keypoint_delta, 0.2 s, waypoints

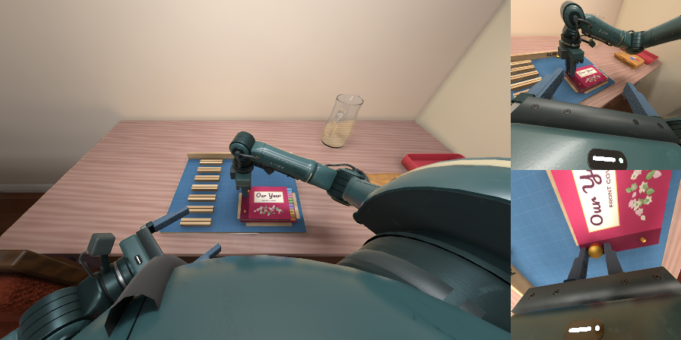R -37 507 381, 0 100 0, -1 0 -100, 30. L -122 349 156, 68 20 70, 72 -1 -70, 110. Base. Head -27 46. Camera 1332, 0 72 69, 100 0 0

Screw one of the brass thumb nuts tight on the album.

R500500500500500511499500490 B500500500 E501500
